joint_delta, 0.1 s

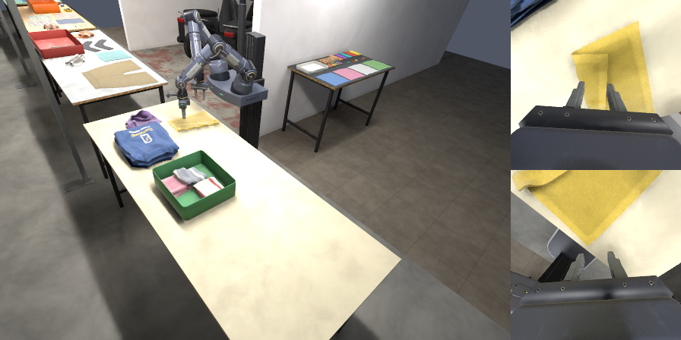R joints -34 47 4 114 -33 37 20, 338 19 116, 0 0 -100, 74 -67 0, 44. L joints -11 53 -5 87 -25 45 -4, 534 142 92, 1 3 -100, -49 -87 -3, 41. Torso joints 576. Base. Camera 1264 1683 1045, -52 -56 -64, -77 63 8

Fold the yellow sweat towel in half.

R482499486494517500550500 L488552490443517504550500 B500500500
